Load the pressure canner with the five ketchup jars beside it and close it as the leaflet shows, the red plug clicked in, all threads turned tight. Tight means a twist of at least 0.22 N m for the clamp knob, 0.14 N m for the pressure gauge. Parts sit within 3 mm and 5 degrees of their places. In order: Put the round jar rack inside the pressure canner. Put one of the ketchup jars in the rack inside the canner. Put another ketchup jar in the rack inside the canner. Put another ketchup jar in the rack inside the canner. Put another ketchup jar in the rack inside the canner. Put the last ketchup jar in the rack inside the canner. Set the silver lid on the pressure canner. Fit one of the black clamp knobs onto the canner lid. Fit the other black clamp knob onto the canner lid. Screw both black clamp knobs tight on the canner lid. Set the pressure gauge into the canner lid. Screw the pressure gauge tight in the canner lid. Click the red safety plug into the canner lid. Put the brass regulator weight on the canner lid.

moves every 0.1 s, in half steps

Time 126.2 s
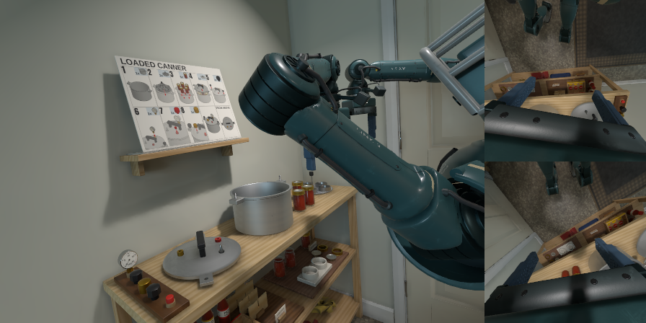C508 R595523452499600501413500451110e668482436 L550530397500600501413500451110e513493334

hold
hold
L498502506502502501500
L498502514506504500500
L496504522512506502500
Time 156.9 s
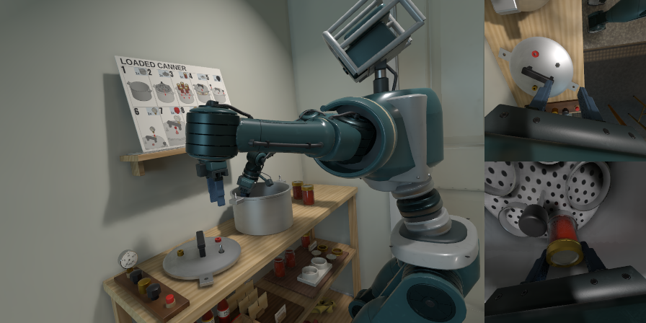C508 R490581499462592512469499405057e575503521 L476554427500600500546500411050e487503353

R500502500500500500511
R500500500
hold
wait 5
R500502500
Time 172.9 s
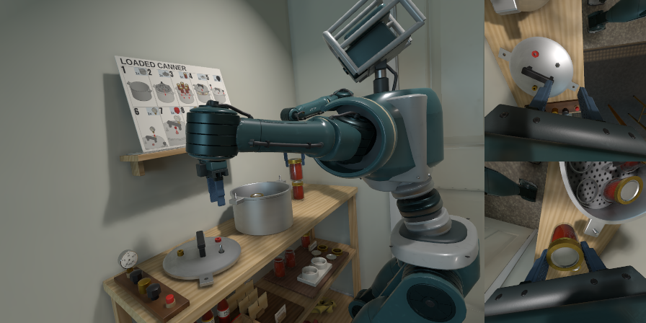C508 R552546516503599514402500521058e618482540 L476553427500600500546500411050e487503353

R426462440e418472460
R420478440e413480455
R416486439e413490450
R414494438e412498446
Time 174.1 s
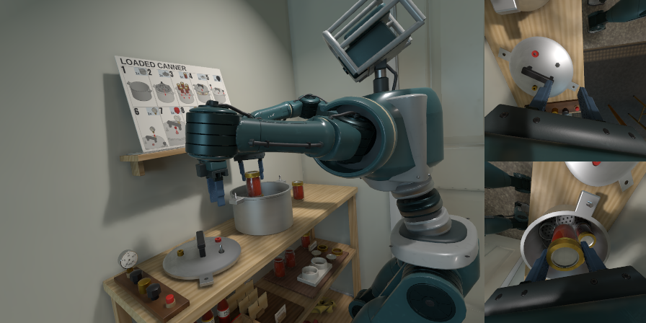C508 R505553481504599513402501521058e569489507 L476554427500600500546500411050e487503353

R498598501e485540500
R499586502e491536502
R500566500
R502538499
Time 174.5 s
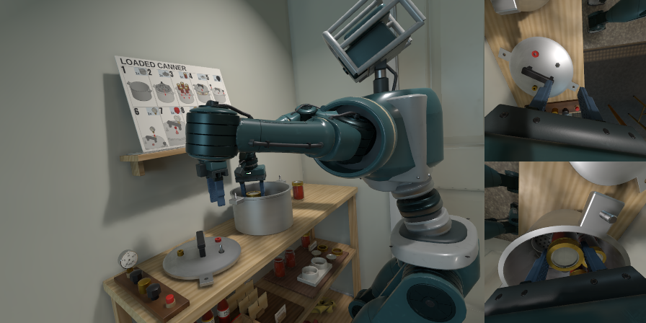C508 R504571481503599513402500522058e567498507 L476554427500600500546500411050e487503353

R502516501
hold
hold
hold
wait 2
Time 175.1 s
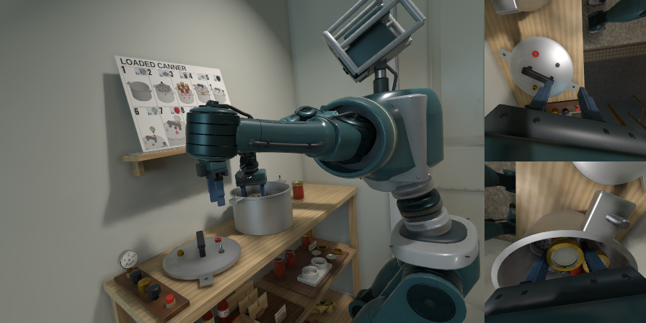C508 R504574481503599513402500522058e566499507 L476553427500600500546500411050e487503353

R500508500
R498518499502500501500
R498526499
R500528500
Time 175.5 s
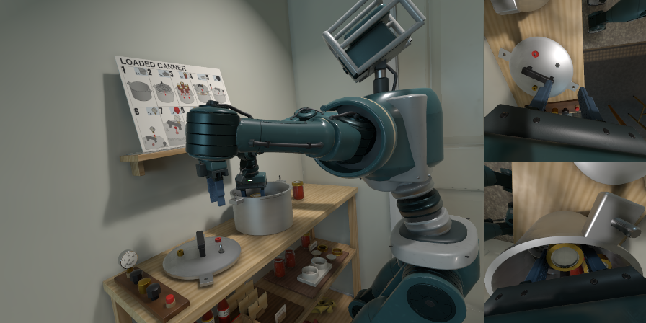C508 R504577481503599514402500522058e566501506 L476553427500600500546500411050e487503353

R502522501
R500516500499500502500
hold
R500504500500500500510
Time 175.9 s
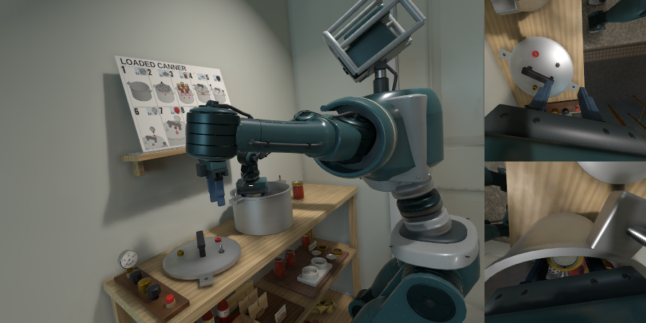C508 R504582481502599514402499522058e565504506 L476553427500600500546500411050e487503353

hold
hold
hold
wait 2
R500476500
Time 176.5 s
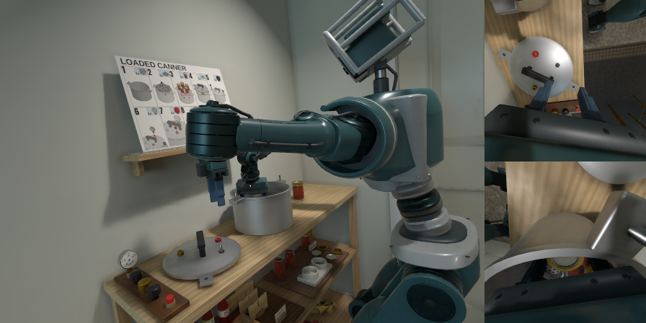C508 R504582481503599514402500522068e565504506 L476553427500600500546500411050e487503353

R500450500
R501426502
R504414507500498500508
R511416524498492499500
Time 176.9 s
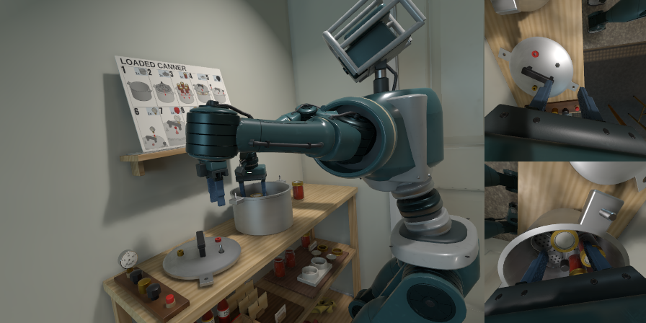C508 R504569481502599514402499521068e568496508 L476553427500600500546500411050e487503353

R522430544498486499500
R532454566499480498500
R540474581499474498500
R542486590498470499500e561486562
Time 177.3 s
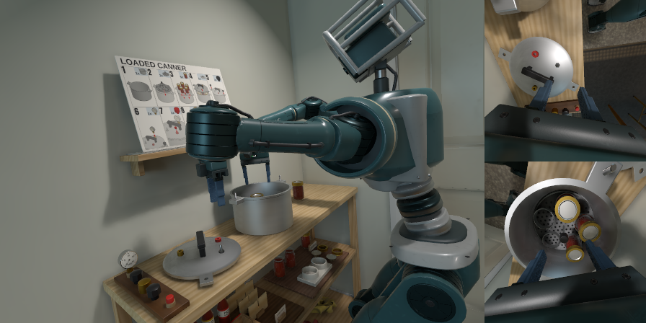C508 R511556495501599513400500506076e578490519 L476554427500600500546500411050e487503353

R540492596498470499500
R533496598499470498500
R527498598497468497500
R527500598496466499500
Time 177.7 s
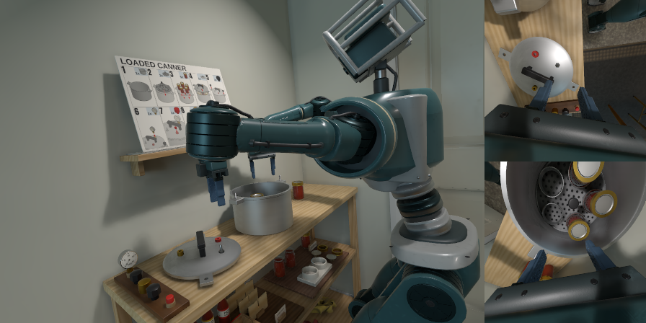C508 R518554516499599511402501482076e590490531 L476553427500600500546500411050e487503353

R529506599498466499500
R532518595498464499500
R535528590498464499500
R540534587499464498500e546524528
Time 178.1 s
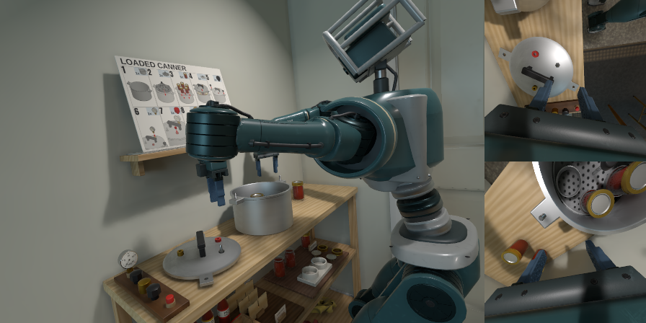C508 R525558537496600509410500457076e601495539 L476553427500600500546500411050e487503353

R543538586499464498500e545522524
R543540584498466499500e539526522
R541540584498468499500
R541540584498470499500
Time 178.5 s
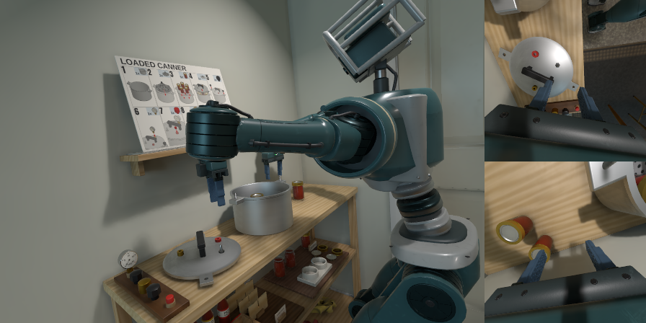C508 R534566556495600506424501435076e611501544 L476553427500600500546500411050e487503353

R540538581498472499500
R535534569498478499500
R527526554500484500500
R515516532500490500500
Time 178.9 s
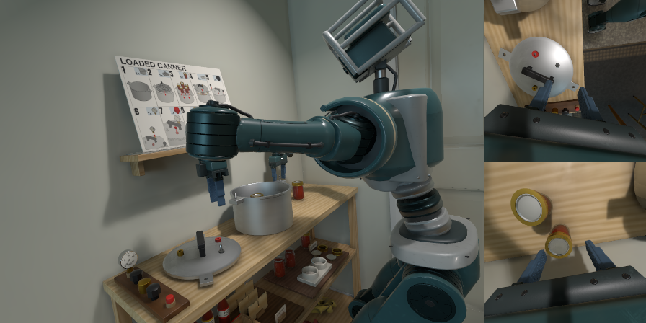C508 R542574572495600504436500423076e615507546 L476553427500600500546500411050e487503353

R506506514
hold
R500500500
hold
hold
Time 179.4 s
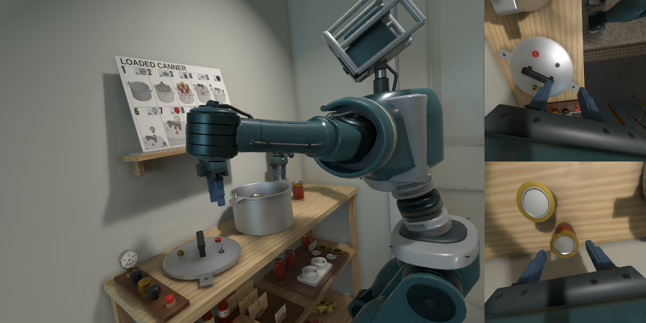C508 R543575574495600504438500422076e615508546 L476553427500600500546500411050e487503353

R500510500
R500520500
R500530500
R499536502
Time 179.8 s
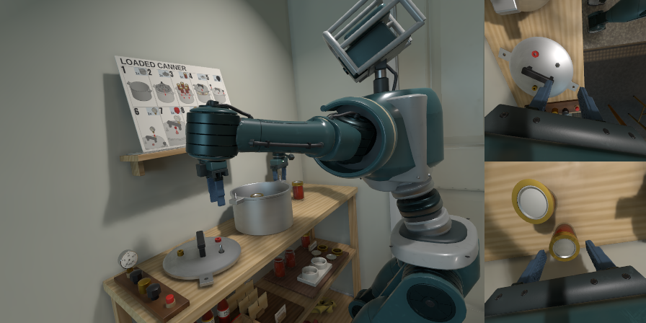C508 R543579574495600504437500422076e615510546 L476553427500600500546500411050e487503353

R500534500
R500526500
R500514500
R500506500
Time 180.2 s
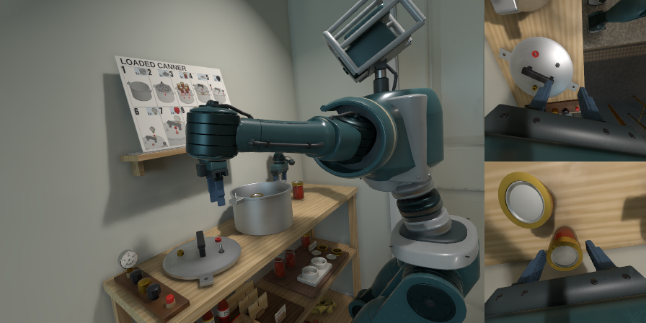C508 R543584574495600504437500422076e614512546 L476553427500600500546500411050e487503353

hold
R500500500500498500460
R500500500500498500460
R500500500500500500460
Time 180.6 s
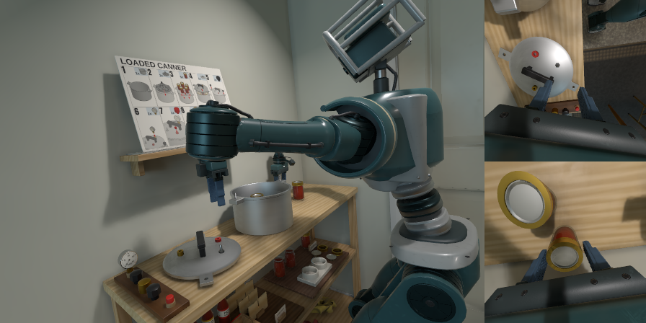C508 R543584574495600504438500421062e614513546 L476553427500600500546500411050e487503353

R500500500500500500460
R500500500500500500490
R500500500500500500490
R500500500500500500490
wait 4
R498478493500498500500
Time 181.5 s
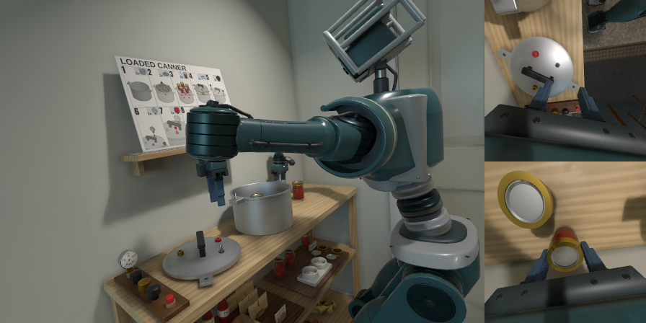C508 R543584574494600504438500422058e614513546 L476553427500600500546500411050e487503353

R496454486500494500500
R492430472502488501500e506460500
R489418459500482500500e507454498
R485414447500478500500e501456496
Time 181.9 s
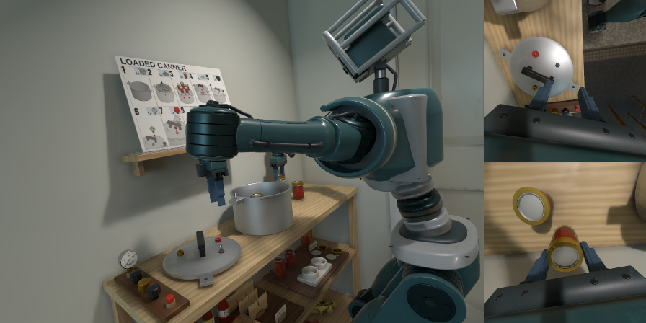C508 R541571568494600504445500416058e616505546 L476553427500600500546500411050e487503353

R483418438500474500500e502460494
R480422433500472500500e496464493
R481424432498470499500e488464490
R480426429498470499500
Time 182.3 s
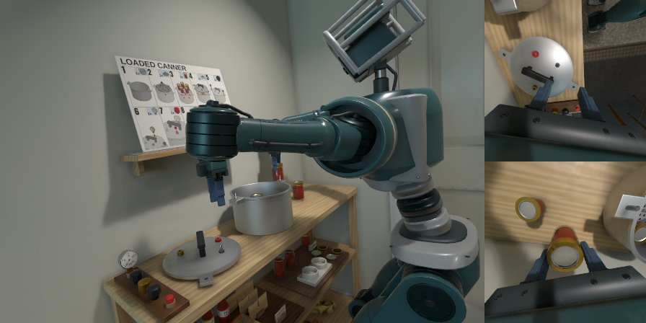C508 R538556556494600503461501408058e615497545 L476553427500600500546500411050e487503353

R478428427500470500500
R480434423500468500500
R478440420498468499500
R477454416498470499500
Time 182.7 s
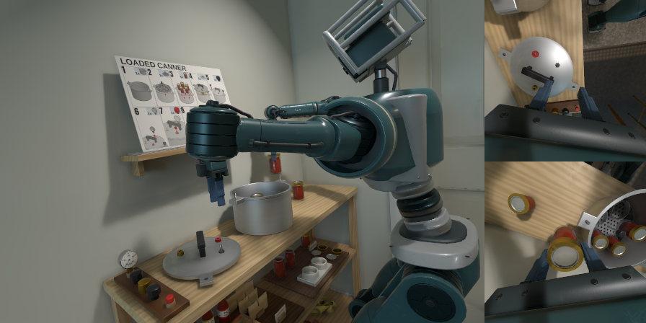C508 R533540537494600501487500401058e611490541 L476553427500600500546500411050e487503353

R477468410500472500500
R478488406500472500500e467480479
R480508406500474500500
R484532414498476499500
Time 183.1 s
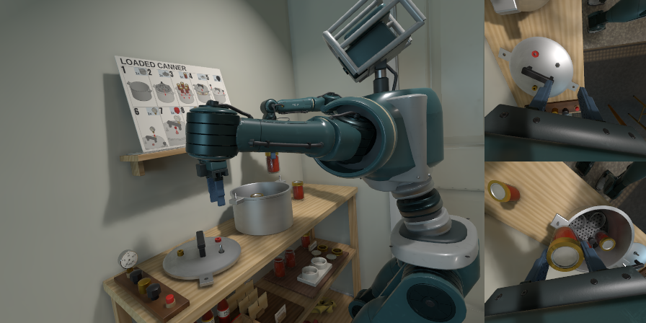C508 R529537516494600500509501400058e604487537 L476553427500600500546500411050e487503353

R486552429498480499500
R491572453500486500500
R497588474500492500500
R501596490e486540506
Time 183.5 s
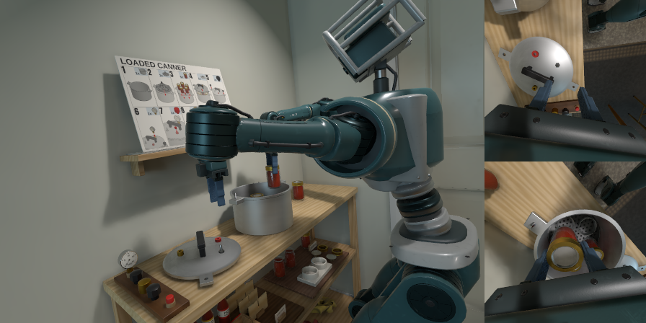C508 R526553505494600499520500402058e598493537 L476553427500600500546500411050e487503353

R501596496e488538505
R501582498
R500564500
R502536501
